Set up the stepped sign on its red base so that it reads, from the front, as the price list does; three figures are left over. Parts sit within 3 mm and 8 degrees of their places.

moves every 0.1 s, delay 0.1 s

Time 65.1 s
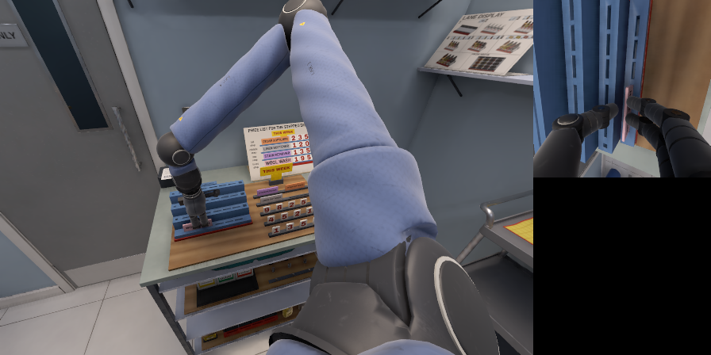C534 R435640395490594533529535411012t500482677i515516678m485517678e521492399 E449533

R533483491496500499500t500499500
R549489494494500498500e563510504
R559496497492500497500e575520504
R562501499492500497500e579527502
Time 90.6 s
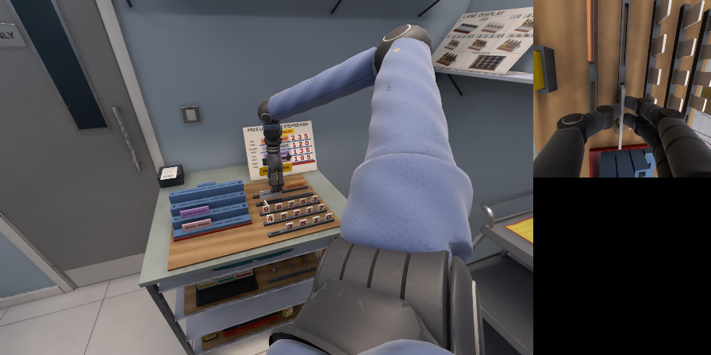C534 R508639444504599485529484406000t500489676i515510678m485510677e582506395 E449533

R498439500
R494445497500500500500e492468487
R487455493501500500500e485466487
R473472486503500500500e482476493
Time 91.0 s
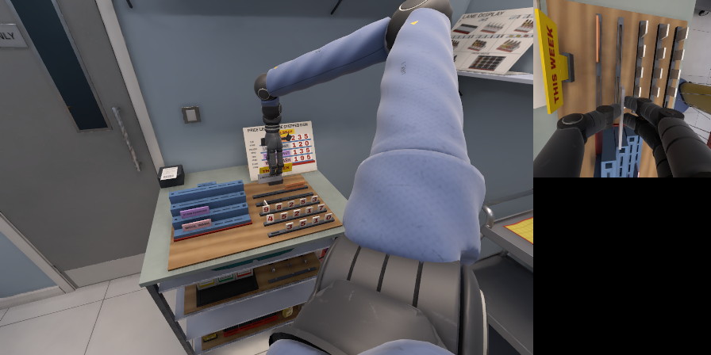C534 R506616443504599486529485405000t500489676i515510678m485510677e583493389 E449533

R459487479504500501500
R450496474505500502500
R446499472505500502500
R445499471505500502500
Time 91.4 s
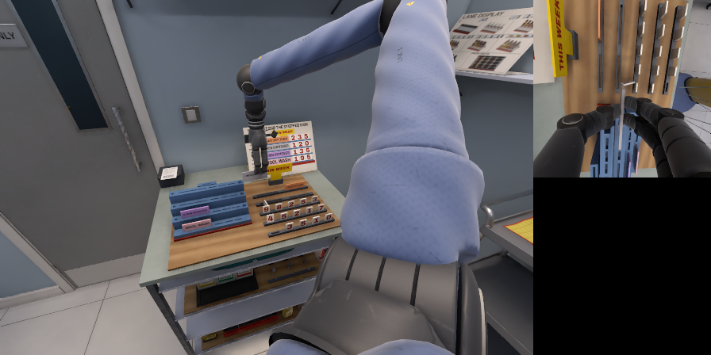C534 R488611435503600493529492405000t500489676i515510678m485510677e575484387 E449533

R444499471506500503500e473501510
R444499471506500503500e472503510
R444499471506500503500
R444499471506500503500
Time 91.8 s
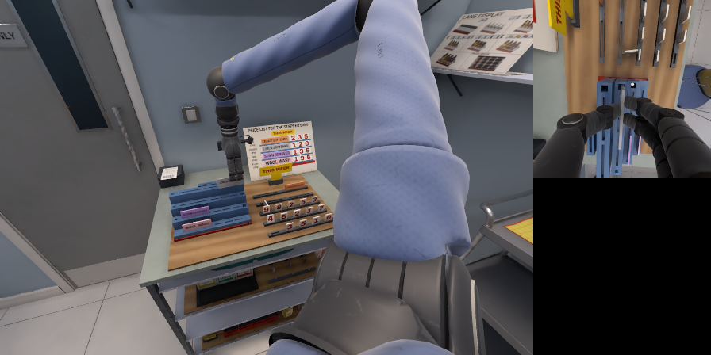C534 R464612423501600501529501404000t500489676i515510678m485510677e562482390 E449533

R444499471506500504500
R446501472505499504500
R449503476505499503500e459504506
R460512486504500502500e466513511
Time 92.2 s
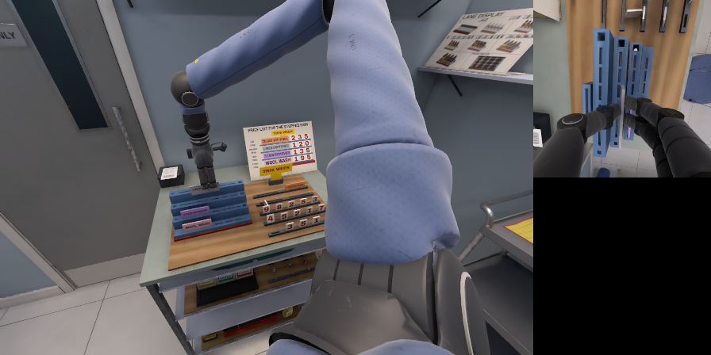C534 R441612412498599510530510405000t500489676i515510678m485510677e542477391 E449533

R472521497502500502500e477523516
R486521504501500502500e491529519
R495516505e499524515
R500508502
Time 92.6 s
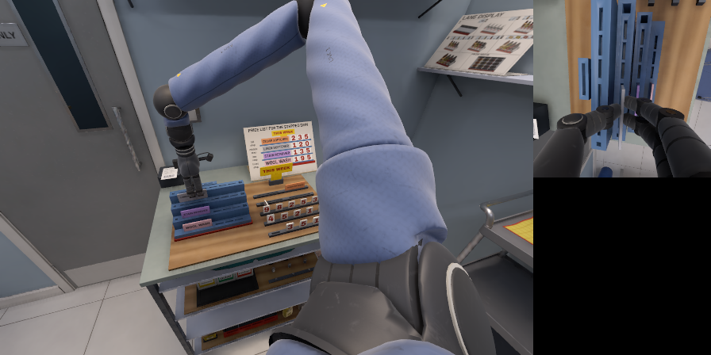C534 R430621411497599513530513405000t500489676i515510678m485510677e531484396 E449533

R500502499
hold
R500499499
hold
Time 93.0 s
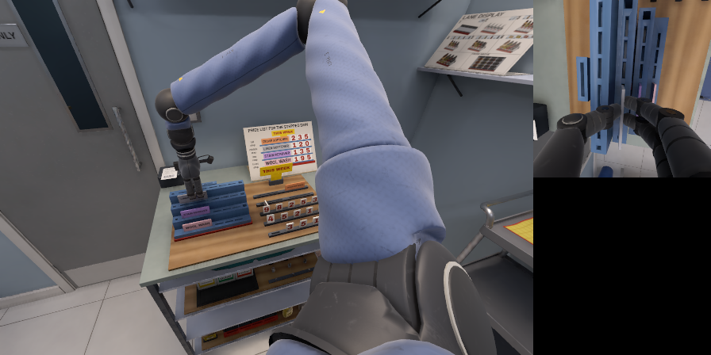C534 R430623412496599513530514406000t500489676i515510678m485510677e530487397 E449533

hold
hold
R500498498
hold
R500499498
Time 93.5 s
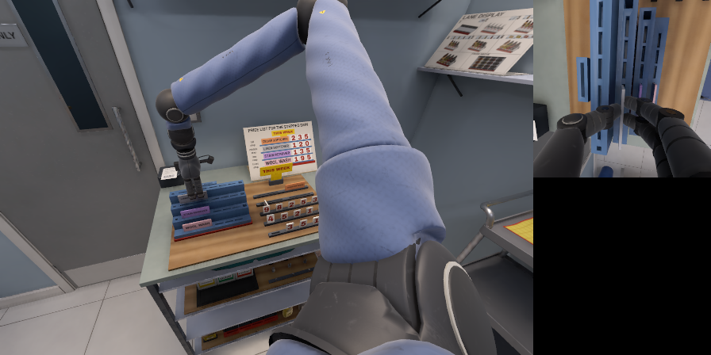C534 R430623412496599513530514405000t500489676i515510678m485510677e531487397 E449533

R500501498499500500500
R500502499
R500502499
R500503499
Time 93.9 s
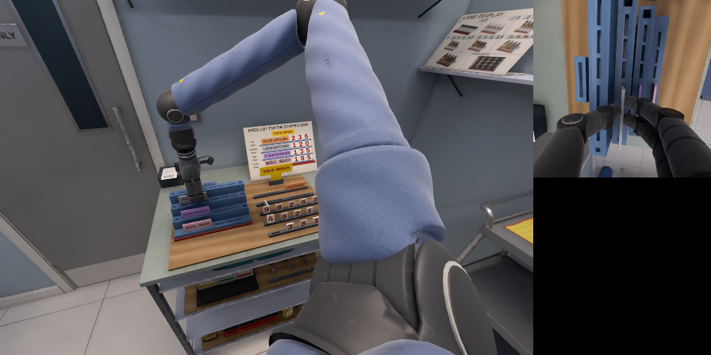C534 R430624412496599512530513405000t500489676i515510678m485510677e530488398 E449533

R500503498
R500503498
R500502498
R501502499
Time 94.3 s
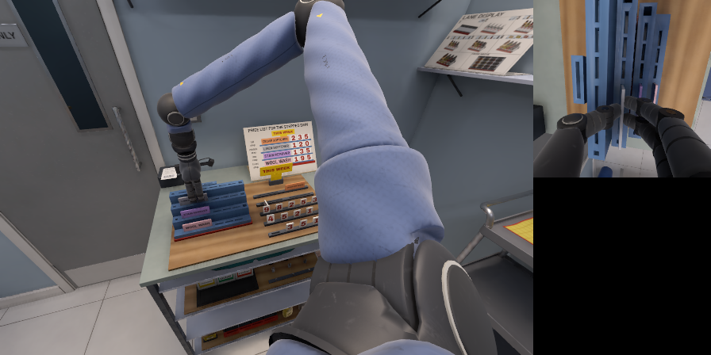C534 R430626412496599512530513405000t500489676i515510678m485510677e530488398 E449533

hold
R500500498
R500499498
hold
